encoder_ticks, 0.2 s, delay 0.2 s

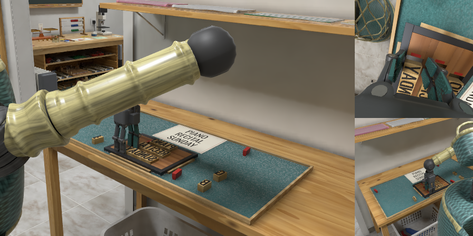R joints 120 35 60 126 -75 -67 -14, 561 -55 46, -1 1 -100, 100 9 -1, 51. Torso joints 502. Camera -206 -1054 601, 67 66 -34, 71 -70 4
3410,2446,2735,3480,1191,1286,1892,51,502

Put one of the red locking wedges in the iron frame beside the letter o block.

3417,2451,2748,3479,1204,1270,1887,56,501
